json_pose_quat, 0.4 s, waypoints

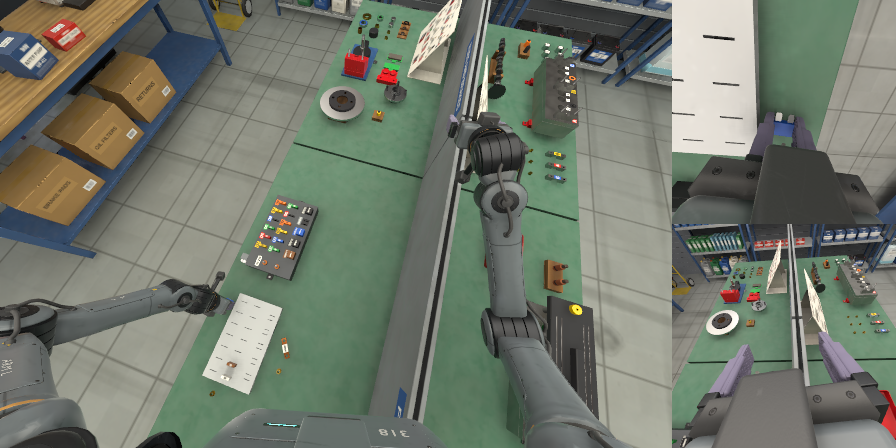R 684 -314 511, 85 -19 -49, -16 -98 9, 94. L 238 425 13, 0 0 -100, 36 93 0, 28. Base. Camera 216 3 974, 36 2 -93, 6 -100 0
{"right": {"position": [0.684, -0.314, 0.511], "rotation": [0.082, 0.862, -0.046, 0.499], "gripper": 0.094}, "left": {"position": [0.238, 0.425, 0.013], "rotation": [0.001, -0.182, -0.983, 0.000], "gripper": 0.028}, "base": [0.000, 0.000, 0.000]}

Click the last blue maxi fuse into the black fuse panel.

{"left": {"position": [0.241, 0.424, 0.051], "rotation": [0.000, -0.140, -0.990, -0.001], "gripper": 0.000}}
